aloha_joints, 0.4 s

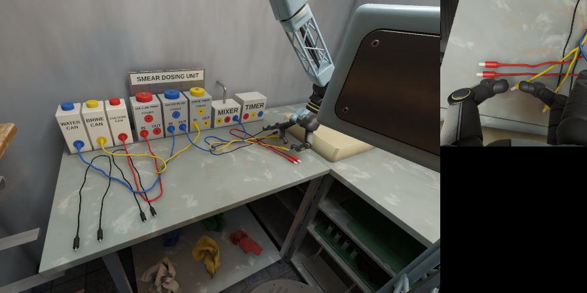R joints 15 86 -42 105 -82 -62 56, 448 -361 845, 16 29 -94, 99 1 17, 18, tips 0 -22 158, 30 124 157, 0 20 160, -30 125 157. Torso joints 805. Camera 119 391 1332, 59 -58 -56, -67 -74 7
[0.268, 1.499, -0.739, 1.828, -1.425, -1.091, 0.981, 0.12, 0.000, -0.022, 0.158, 0.030, 0.124, 0.157, 0.000, 0.020, 0.160, -0.030, 0.125, 0.157, 0.805]

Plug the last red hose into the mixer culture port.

[0.202, 1.509, -0.680, 1.834, -1.283, -0.988, 0.986, 0.12, 0.000, -0.022, 0.158, 0.030, 0.124, 0.157, 0.000, 0.020, 0.160, -0.030, 0.125, 0.157, 0.805]
